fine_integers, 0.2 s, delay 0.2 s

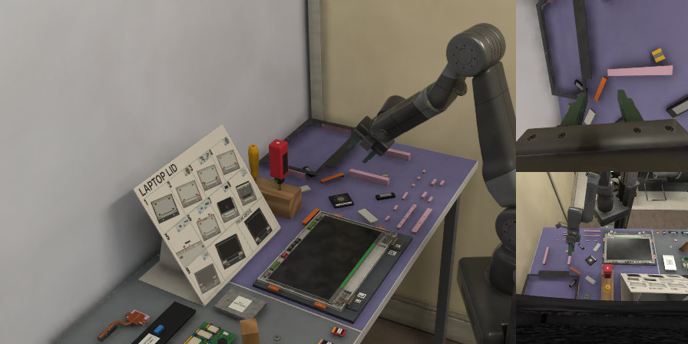R 502 364 114, 46 39 -80, -41 -71 -58, 49. Base. Camera -1283 527 1142, 85 7 -52, 4 -100 -7
50164,36392,11442,-24543,7411,-4632,4914,0,0,0

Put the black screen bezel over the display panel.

57635,38710,9548,-26628,8506,-4469,4914,7,17,2
